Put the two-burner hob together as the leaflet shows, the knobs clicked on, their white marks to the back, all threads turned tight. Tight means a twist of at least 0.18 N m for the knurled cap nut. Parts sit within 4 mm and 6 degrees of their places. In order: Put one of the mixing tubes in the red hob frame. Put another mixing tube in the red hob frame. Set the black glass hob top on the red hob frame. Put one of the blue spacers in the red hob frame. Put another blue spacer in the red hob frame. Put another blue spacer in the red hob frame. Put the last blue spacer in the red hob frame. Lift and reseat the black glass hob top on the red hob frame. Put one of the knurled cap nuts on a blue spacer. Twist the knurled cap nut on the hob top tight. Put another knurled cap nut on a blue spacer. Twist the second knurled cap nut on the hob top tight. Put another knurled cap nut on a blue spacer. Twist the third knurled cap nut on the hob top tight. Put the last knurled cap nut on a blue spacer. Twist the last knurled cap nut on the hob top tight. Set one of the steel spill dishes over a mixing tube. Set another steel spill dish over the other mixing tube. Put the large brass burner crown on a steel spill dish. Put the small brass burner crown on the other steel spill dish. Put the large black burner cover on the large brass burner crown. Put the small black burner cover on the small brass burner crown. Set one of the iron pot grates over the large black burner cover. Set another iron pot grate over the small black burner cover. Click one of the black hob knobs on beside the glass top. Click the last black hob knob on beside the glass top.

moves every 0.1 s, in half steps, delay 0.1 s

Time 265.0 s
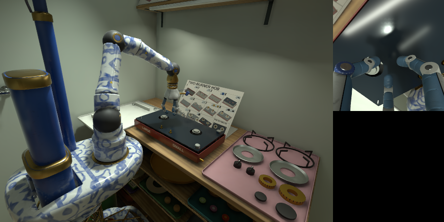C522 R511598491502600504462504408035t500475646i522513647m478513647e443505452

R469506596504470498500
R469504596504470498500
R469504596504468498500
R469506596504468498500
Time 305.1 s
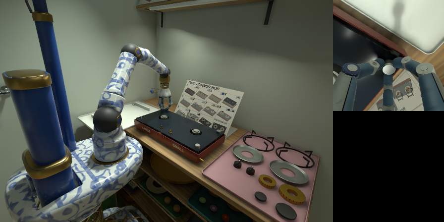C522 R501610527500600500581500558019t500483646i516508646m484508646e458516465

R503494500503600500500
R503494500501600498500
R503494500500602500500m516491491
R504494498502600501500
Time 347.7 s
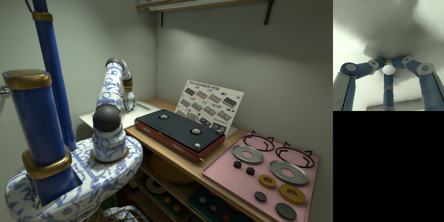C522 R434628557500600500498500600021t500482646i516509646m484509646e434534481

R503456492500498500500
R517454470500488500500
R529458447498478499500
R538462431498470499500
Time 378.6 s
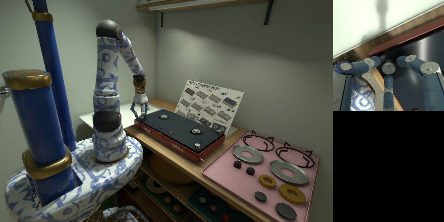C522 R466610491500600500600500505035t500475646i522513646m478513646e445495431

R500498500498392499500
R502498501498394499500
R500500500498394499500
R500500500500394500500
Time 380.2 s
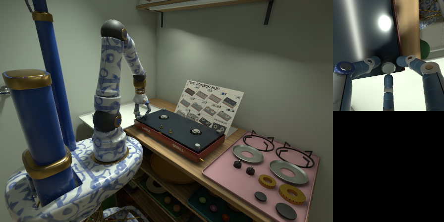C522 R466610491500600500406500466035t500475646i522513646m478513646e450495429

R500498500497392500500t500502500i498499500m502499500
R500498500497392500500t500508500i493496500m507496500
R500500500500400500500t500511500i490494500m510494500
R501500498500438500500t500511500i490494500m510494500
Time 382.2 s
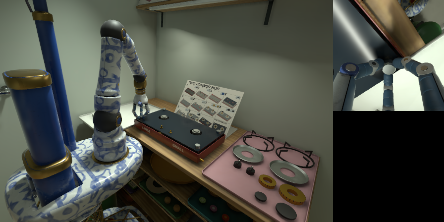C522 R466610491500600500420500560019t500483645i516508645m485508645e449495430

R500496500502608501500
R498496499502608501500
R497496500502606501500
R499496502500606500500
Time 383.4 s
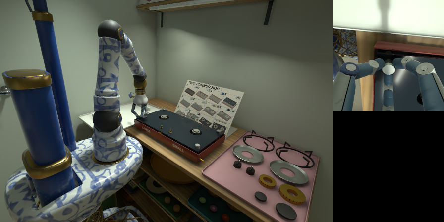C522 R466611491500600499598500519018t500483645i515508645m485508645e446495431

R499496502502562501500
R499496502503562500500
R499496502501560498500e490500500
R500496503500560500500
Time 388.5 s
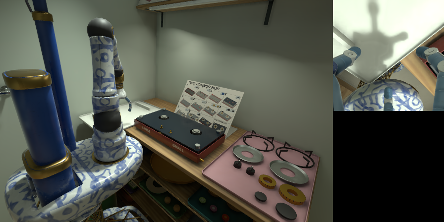C522 R429605494500600500593500464106t500439647i553531647m447530646e437495428

R428510507499442502500
R427508509500442500500
R426508506500442500500
R428508507502442501500
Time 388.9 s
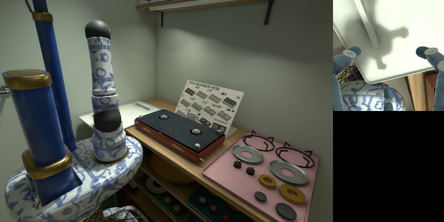C522 R410608496501600500599499515106t500439647i553531647m447530646e433496433

R428510507502442501500
R428510507500442500500
R429510505500442500500
R436510506499442502500
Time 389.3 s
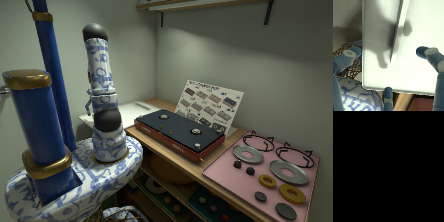C522 R396610497501600500585499552106t500439647i553531647m447530646e427499438

R446512506499448502500
R463520503502470501500
R477524501
R490516500
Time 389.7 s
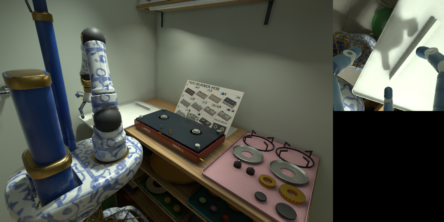C522 R387614498500600500570500572106t500439647i553531647m447530646e424502443

R497504500
hold
hold
R497520498
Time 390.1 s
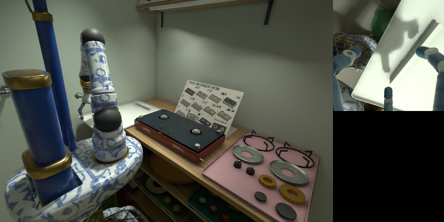C522 R386615498500600500570500572106t500439647i553531647m447530646e423502443

R494538495
R495540496e479514515
R498532499
R500526500
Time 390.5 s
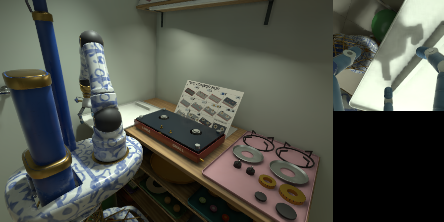C522 R385623497500600500570500572106t500439647i553531647m447530646e420505447

R503522502
R507512507
R512502511
R519500519
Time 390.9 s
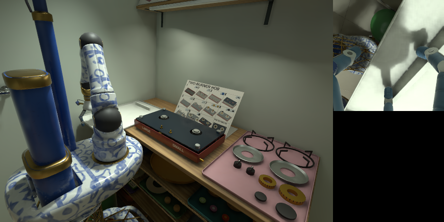C522 R387626499500600500570500572106t500439647i553531647m447530646e419506449

R524500525
R531500532m500501500
R537500537
R539500541
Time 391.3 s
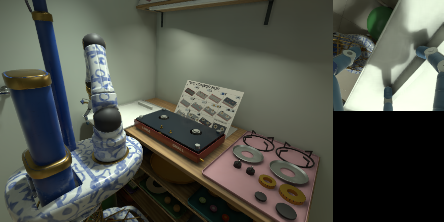C522 R394626506500600500570500571106t500439647i553530647m447529646e422507452

R541500542m500502501
R541498542
R541498542m500503500
R538500543
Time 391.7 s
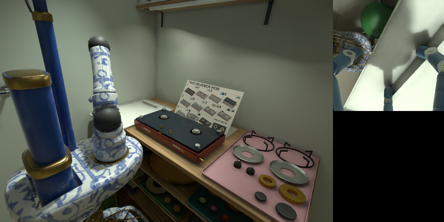C522 R402626515500600500570500571106t500439647i553530647m447530647e426510457

R539500541
R539500541
R539500541
R538500540498500499500
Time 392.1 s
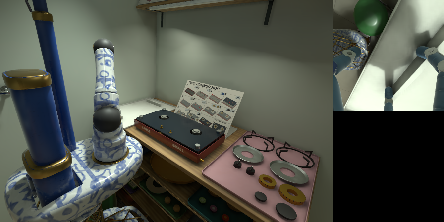C522 R411626524500600500570500571106t500439647i553530647m447531647e429513462

R536500536
R522498521
R507494507
R498480499m499501500
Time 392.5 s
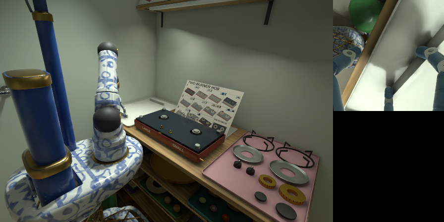C522 R416625529500600499570501571106t500439647i553530647m447531647e431515465

R497464498
R498456499m500499500
R500458500
R500476500
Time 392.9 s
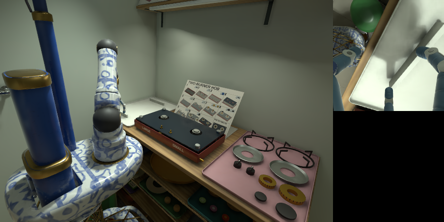C522 R415617529500600500570500572107t500439647i553531647m447531647e432511461

hold
R500500500
hold
R500496500
R500482500
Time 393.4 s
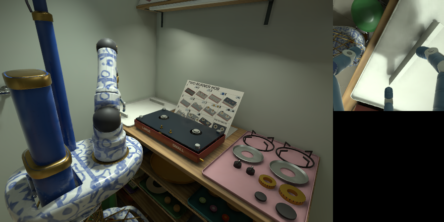C522 R415616529500600499570500572107t500439647i553531647m447531647e432511461

R500464497
R500450497
R500442500
R502452501
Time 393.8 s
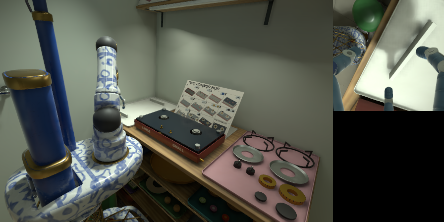C522 R415607529500600500570500572107t500439647i553531647m447531647e433508457

R500466500
R499482502
hold
hold
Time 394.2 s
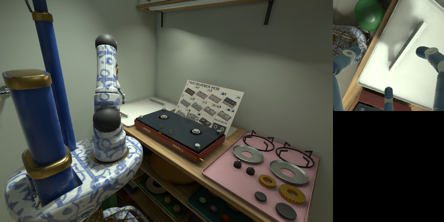C522 R415601529500600499570501572107t500439647i553531647m447531647e433507455

hold
Rt500492499i507504499m493503499
Rt500478496i521512496m479512496
Rt500463488i533519488m466520488
Rt500462483i533519484m465520483
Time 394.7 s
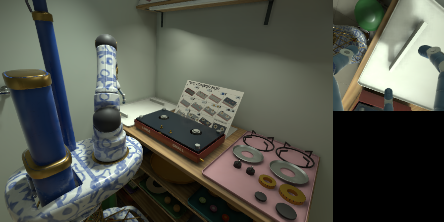C522 R415601529500600499570501572136t500424645i566538645m434538645e433507455

Rt500474485i524514485
Rm489506491
Rt500492493m496502496
hold
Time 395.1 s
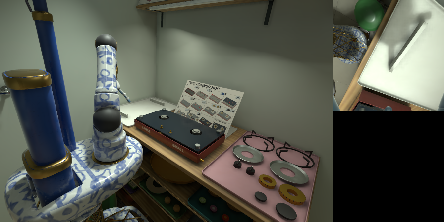C522 R415601529500600499570501572142t500392629i595555629m405555629e433507455

hold
B500498500
B500492500
B500482500
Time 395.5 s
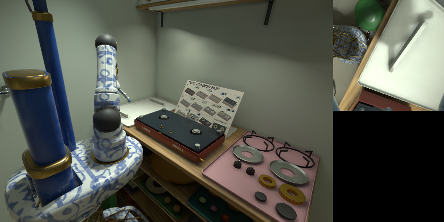C522 R416601529500600499570501572142t500391627i596555629m405555629e434507454

R502498497 B499472499
B499464499
B499456500
B499450500
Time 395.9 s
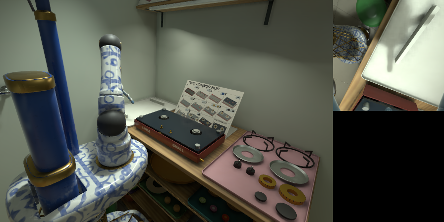C522 R426601519500600499570500572142t500391627i596555629m405555629e445507443

B498445499
B498441499
B499440499
B499441499
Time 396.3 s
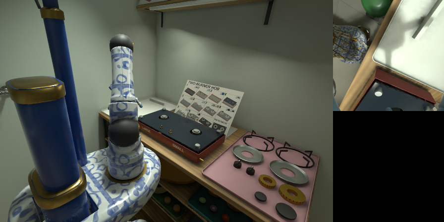C522 R443601500500600499570500571142t500391627i596555629m405555629e463507424

B498442499
B498445500
B499451500
B500458499
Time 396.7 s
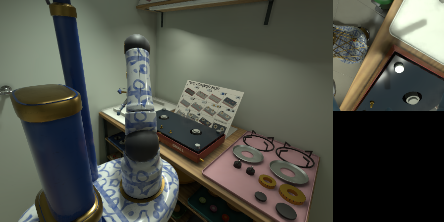C522 R461601482500600500570500571142t500391627i596555629m405555629e480507407

B499466499
B499475500
B500484500
hold
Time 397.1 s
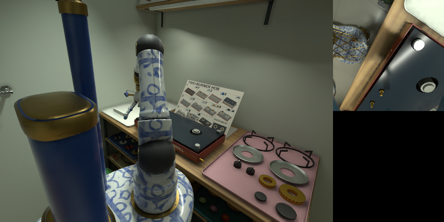C522 R470601472500600500570500571142t500391627i596555629m405555629e488507398

hold
hold
hold
hold
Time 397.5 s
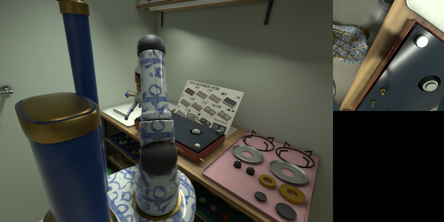C522 R471601472500600499570501571142t500391627i596555629m405555629e488507398

hold
R507478497t500504502i497498502m504498502
R517460493t500509507i491495506m509495506
R549470481500502500500t500512510i489494508m511494509
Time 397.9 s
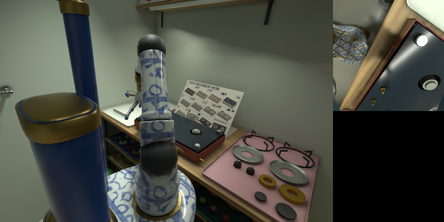C522 R472598472500600500570500571142t500393628i594554630m408553632e489505396

R582490473500506500500t500511510i489494508m511494509
R595502468500506500500t500511508i490495507m509495507
R598504467498504499500t500505503i494496504m507496505
R598504467498504499500t500505503i495497504
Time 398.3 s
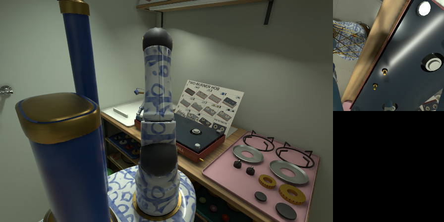C522 R489596466499600500573500569142t500407640i581547639m420546641e496501389

R599506466498506499500t500503502
R599506466498506499500
R596504466498506499500t500501500i497498501m504497502
R596504466t500505502i491495504m510494505
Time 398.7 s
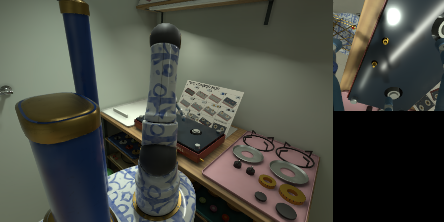C522 R512597458500600500575501566142t500411642i578545642m423545643e502499384

R596504466500504500500t500499500i499499501m501499501
R598506467500506500500t500502501i496498502m504498502
R598506467498506499500t500498500i504502498m495503497
R596504466498506499500
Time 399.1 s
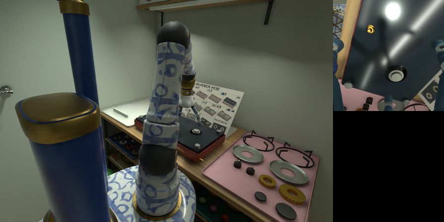C522 R533598451499600500578501563142t500412643i573542644m428542645e508499383

R596504466500506497500
R596504466500504497500
R598504467498504499500i501501500
R598506467500506500500
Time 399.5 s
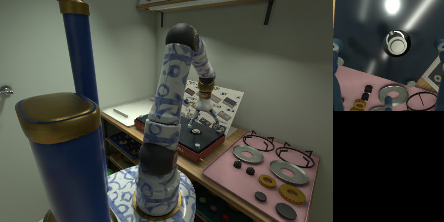C522 R558599443499600500580501560142t500411643i577544643m424544643e515500383

R599506466501506498500
R596504466500506497500
R596504466
R598504467500504500500
